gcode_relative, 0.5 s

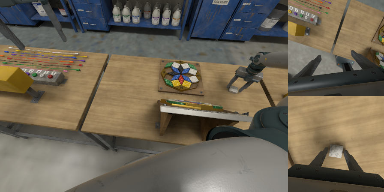R 394 -806 25, 0 0 -100, -72 -69 0, 70. L 621 173 470, 0 0 -100, 0 -100 0, 128. Base. Head -20 57. Camera 121 -27 734, 51 -19 -84, -34 -94 0

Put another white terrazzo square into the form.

T1 G91 G1 X-0.6 Y-0.1 Z7.7 A0.0 B0.0 C0.0 S43.0
